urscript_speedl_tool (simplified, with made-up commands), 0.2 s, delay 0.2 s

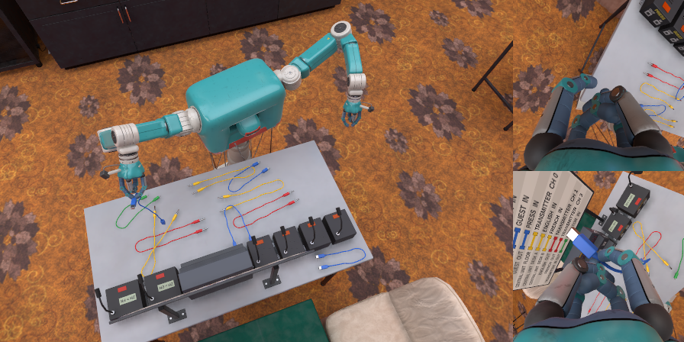R -396 1098 480, 2 77 -64, -3 64 77, 0, tips 0 16 97, 8 0 122, 0 -15 74, -6 0 120. L 461 1367 971, 5 91 -41, 9 -42 -90, 0, tips 0 -16 98, 12 0 123, 0 15 74, -12 0 123. Base. Camera 1659, 1 88 47, 100 -1 0

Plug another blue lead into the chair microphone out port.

right: speedl(in_tool([0.000, 0.000, 0.000, 0.00, 0.00, 0.00]), a=5)
right: rq_move(255)
right: set_thumb([0.000, 0.000, 0.000])
right: set_index([0.000, 0.000, 0.000])
right: set_middle([0.000, 0.000, 0.000])
right: set_ring([0.000, 0.000, 0.000])
left: speedl(in_tool([0.000, 0.000, 0.000, 0.00, 0.00, 0.00]), a=5)
left: rq_move(255)
left: set_thumb([0.000, 0.000, 0.000])
left: set_index([0.000, 0.000, 0.000])
left: set_middle([0.000, 0.000, 0.000])
left: set_ring([0.000, 0.000, 0.000])
set_base([0.000, 0.000, 0.00])
